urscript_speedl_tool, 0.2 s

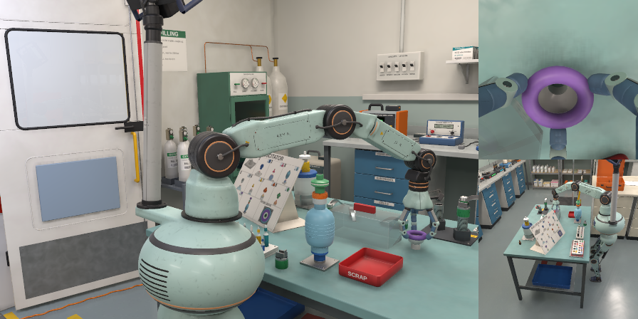R 577 508 1332, 0 100 0, -22 0 -97, 62, tips 0 -40 146, 33 19 146, -34 19 146. Base. Camera 1342, -1 18 98, 100 3 0

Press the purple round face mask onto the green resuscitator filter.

speedl(in_tool([0.000, 0.000, 0.000, 0.00, 0.00, 0.00]), a=5)
rq_move(172)
set_thumb([0.000, 0.026, -0.011])
set_index([-0.028, -0.017, -0.015])
set_middle([0.028, -0.017, -0.016])
set_base([0.000, 0.000, 0.00])
